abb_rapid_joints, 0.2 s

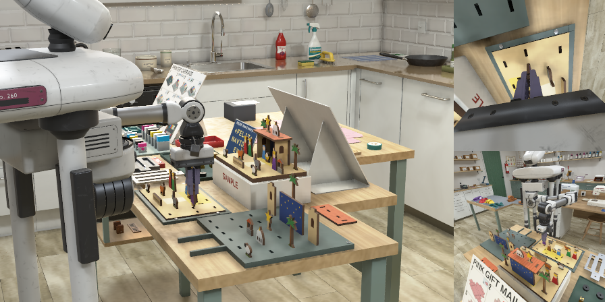R joints -89 101 84 111 78 92 82, 624 245 916, 0 0 -100, -97 25 0, 5. Torso joints 569. Base. Camera -355 -1253 1483, 57 78 -25, 81 -59 -1
MoveAbsJ [-89.3,100.5,83.7,111.2,77.6,92.1,81.8], vmax, fine, tool0;
g_MoveTo 5.3;
Set_torso [569.4];
Set_base [0.0,0.0,0.0];

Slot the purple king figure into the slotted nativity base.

MoveAbsJ [-89.2,100.5,83.9,111.4,77.8,91.9,81.6], vmax, fine, tool0;
g_MoveTo 0.3;
Set_base [0.1,-0.1,0.0];
